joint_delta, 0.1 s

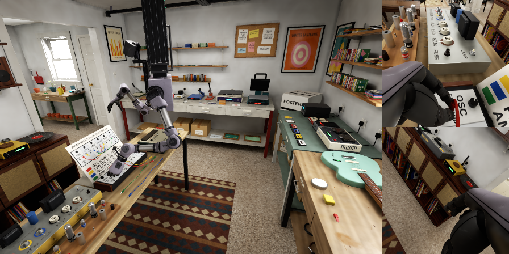R joints 27 25 129 -153 115 -163, 459 -221 1172, 0 0 -100, 100 0 0, 96, tips 15 -12 123, 26 105 124, 5 106 125, -16 106 122, -40 102 103. L joints -28 28 115 -4 -55 112, 380 415 909, 52 -35 -78, -28 -93 24, 0, tips 13 -37 125, 21 -54 126, 5 -45 63, -12 -43 56, -28 -40 51. Torso joints 724. Base. Camera -82 1519 1678, -9 -92 -38, -99 11 -3

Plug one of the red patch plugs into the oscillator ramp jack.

Lt505487496i499512496m500500500r500500501l500500500 B500500500
